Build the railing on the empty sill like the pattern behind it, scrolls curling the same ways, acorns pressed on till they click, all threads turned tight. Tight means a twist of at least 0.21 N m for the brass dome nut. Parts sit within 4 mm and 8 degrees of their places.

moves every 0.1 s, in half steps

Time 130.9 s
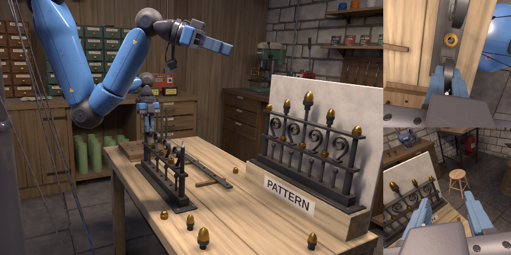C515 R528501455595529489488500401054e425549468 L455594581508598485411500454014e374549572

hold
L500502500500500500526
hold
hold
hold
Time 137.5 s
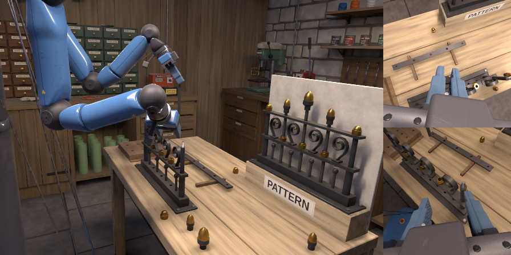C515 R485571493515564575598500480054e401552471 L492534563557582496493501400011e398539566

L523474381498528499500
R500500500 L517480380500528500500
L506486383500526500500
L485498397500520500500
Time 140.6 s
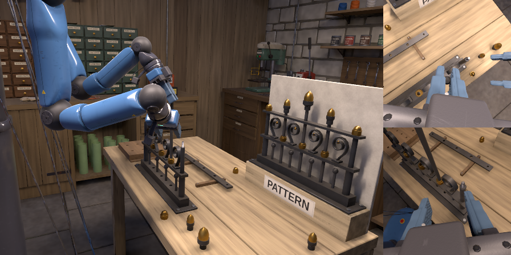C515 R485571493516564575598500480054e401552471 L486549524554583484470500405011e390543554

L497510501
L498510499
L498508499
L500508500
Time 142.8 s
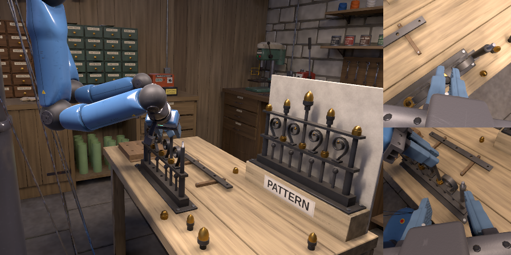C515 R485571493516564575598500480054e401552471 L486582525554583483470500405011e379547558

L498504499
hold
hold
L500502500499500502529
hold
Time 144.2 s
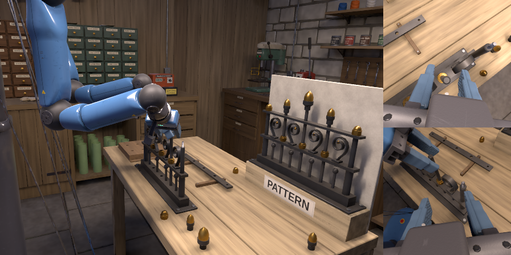C515 R485571493516564575598500480054e401552471 L486582525553583483470500405040e380547558

L500458500
L497438510
L495434527499496497500
L490442556499490497500
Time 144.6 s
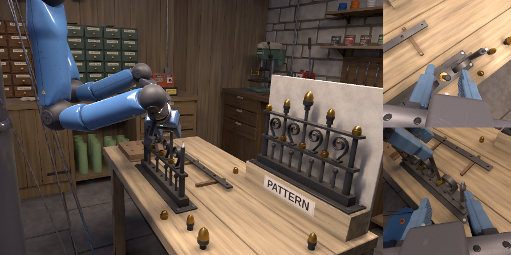C515 R485571493516564575598500480054e401552471 L486573526554583483470500404040e380547558

L483454586499486497500
L479466607499482497500
L476476617499480497500
L474484620499478497500
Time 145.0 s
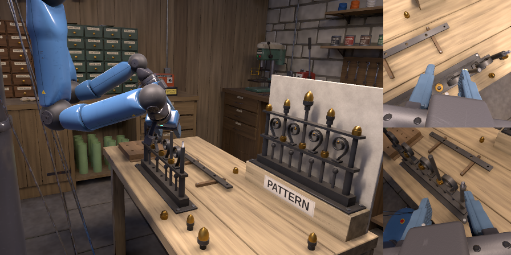C515 R485571493516564575598500480054e401552471 L481563549558581490483499401040e375549563

L476488621502476496500
L477488619502476496500
L476490621500474496500
L476490621500472496500
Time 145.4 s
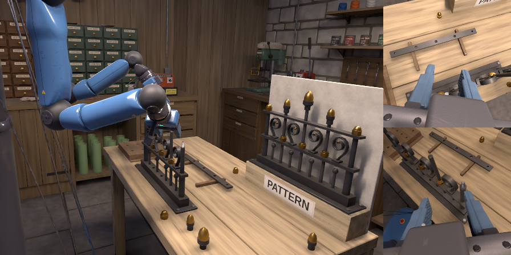C515 R485571493516564575598500480054e401552471 L476560572561580499499500400040e369550568

L476488621502472496500
L476488621503472495500
L475488623503472495500
L475488623502472496500
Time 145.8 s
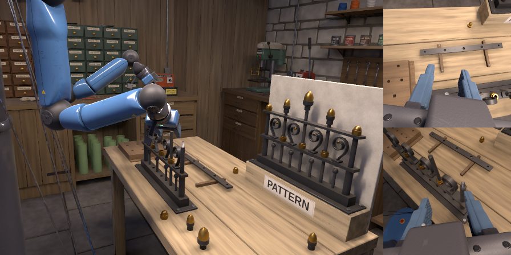C515 R485571493516564575598500480054e401552471 L469557602562577514522500402040e366551571

L475488623502472496500
L474490620503472495500
L474488620503472495500
L473488622502474496500
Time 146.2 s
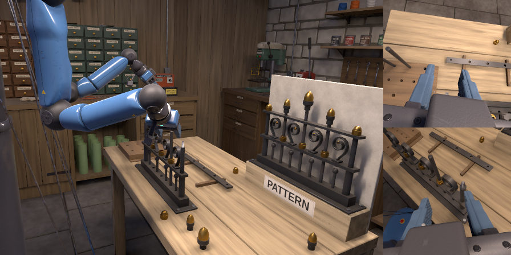C515 R485571493516564575598500480054e401552471 L463555628561575528542500409040e367550576

L473488622502474496500
L474488620504476497500
L474490620504478497500
L475498618504478497500
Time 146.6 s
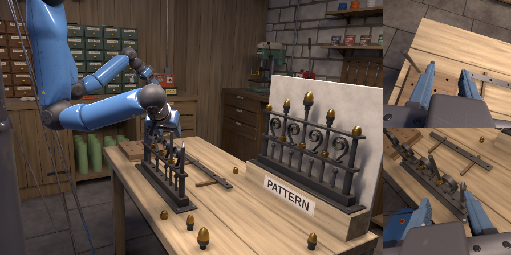C515 R485571493516564575598500480054e401552471 L456552655556573539557500418040e371548584

L474508616504480497500
L477520597502484496500
L484538568501488498500
L491548538
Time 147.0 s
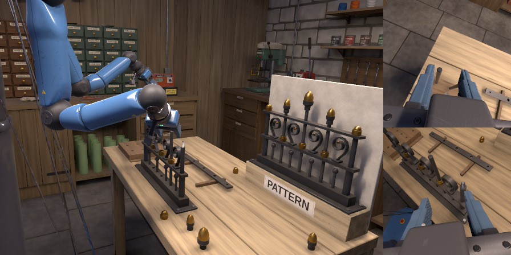C515 R485571493516564575598500480054e401552471 L451556674553571546566499425040e373546592

L499548515
L499536502
L499516497
hold
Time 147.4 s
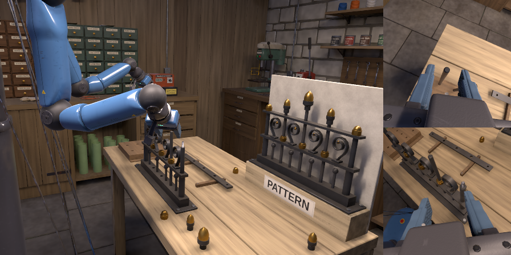C515 R485571493516564575598500480054e401552471 L451565678552571547567500426040e372546591

L501500498
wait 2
L500500500
hold
L501500498
hold
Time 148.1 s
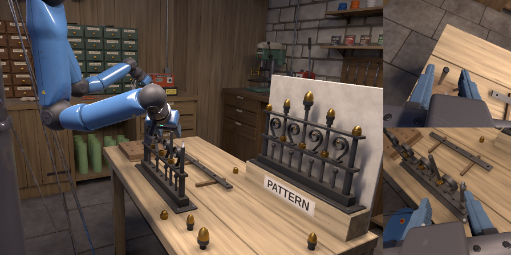C515 R485571493516564575598500480054e401552471 L451565678552571547567500426040e372546591

L500500500
hold
L501504503
L510524510
L522542519
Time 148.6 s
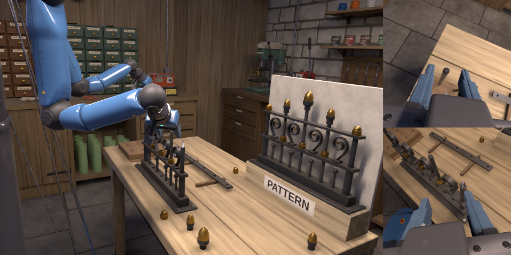C515 R485571493516564575598500480054e401552471 L452567678552571547567500426040e372546591

L522542519
L517532516
L509518509
hold
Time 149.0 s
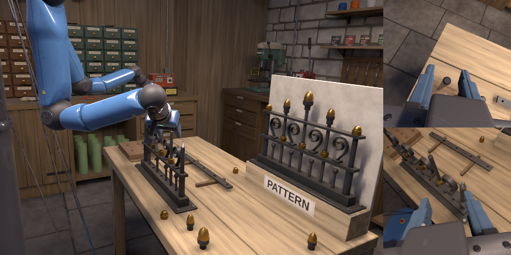C515 R485571493516564575598500480054e401552471 L456575682552571547567500426040e374545594

hold
hold
hold
L500500500
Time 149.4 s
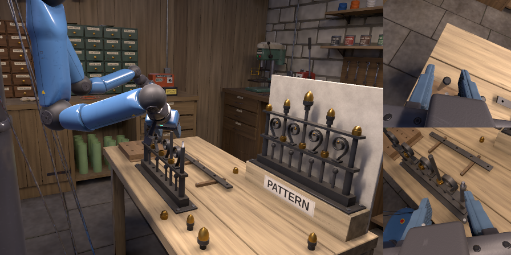C515 R485571493516564575598500480054e401552471 L456574682552571547567500426040e374545594

L500500500500500500460
hold
hold
hold
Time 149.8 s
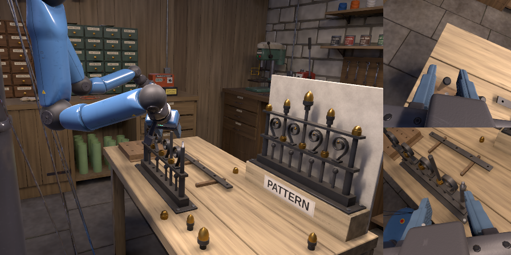C515 R485571493516564575598500480054e401552471 L456575682552571547567500426027e374545594

hold
hold
hold
hold
L500484500
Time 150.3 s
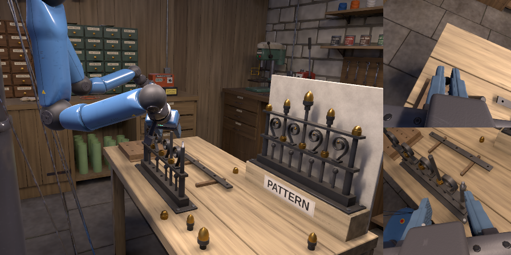C515 R485571493516564575598500480054e401552471 L456575682552571547567500426011e374545594

L500458500
L500438496
L498440483
L497442460
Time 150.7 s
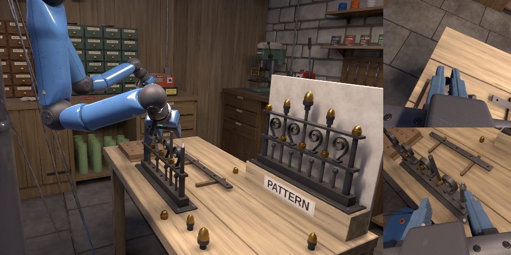C515 R485571493516564575598500480054e401552471 L455564680552572547567500426011e375544594

L498442428
L498440403
L500444391502500496500
L504446386502502496500
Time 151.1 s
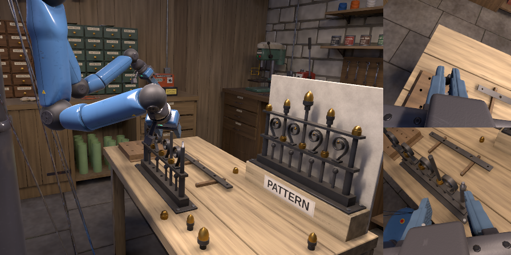C515 R485571493516564575598500480054e401552471 L455552661552571547567500426011e373547586

L509450387501506498500
L514452385501512498500
L521454384502520496500
L530456385502528496500
